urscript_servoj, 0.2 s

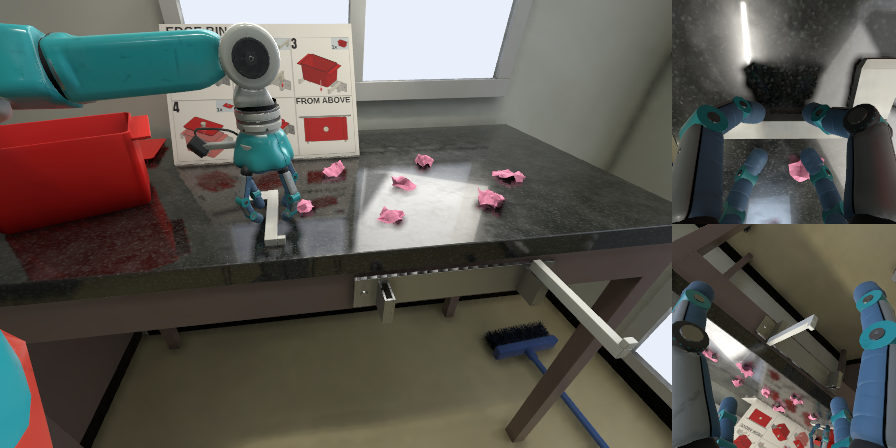R joints 44 45 -42 106 60 -71 -83, 509 -163 964, 36 39 -85, -74 68 0, 126, tips 0 -73 123, 72 0 123, 0 72 123, -72 0 123. L joints 21 61 -27 106 63 -92 -53, 395 402 883, 1 0 -100, -6 100 0, 44, tips 0 28 123, 29 0 123, 0 -29 123, -29 0 123. Torso joints 519. Base. Head 40 34. Camera 144 57 1131, 63 53 -56, 64 -77 0
servoj([0.7595, 0.7895, -0.7295, 1.8426, 1.0407, -1.2404, -1.4442]) # right
rq_move(0) # right
set_thumb([0.000, -0.073, 0.123]) # right
set_index([0.072, 0.000, 0.123]) # right
set_middle([0.000, 0.072, 0.123]) # right
set_ring([-0.072, 0.000, 0.123]) # right
servoj([0.3690, 1.0570, -0.4755, 1.8525, 1.1003, -1.6083, -0.9266]) # left
rq_move(165) # left
set_thumb([0.000, 0.028, 0.123]) # left
set_index([0.029, 0.000, 0.123]) # left
set_middle([0.000, -0.029, 0.123]) # left
set_ring([-0.029, 0.000, 0.123]) # left
set_torso([0.519])
set_base([0.000, 0.000, 0.0000])
set_head([0.6988, 0.5950])

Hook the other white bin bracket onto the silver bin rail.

servoj([0.3588, 1.0472, -0.4879, 1.8390, 1.0822, -1.5867, -0.9337]) # left
rq_move(208) # left
set_thumb([0.000, 0.018, 0.123]) # left
set_index([0.017, 0.000, 0.123]) # left
set_middle([0.000, -0.019, 0.123]) # left
set_ring([-0.018, 0.000, 0.123]) # left
set_base([0.000, 0.000, -0.0002])
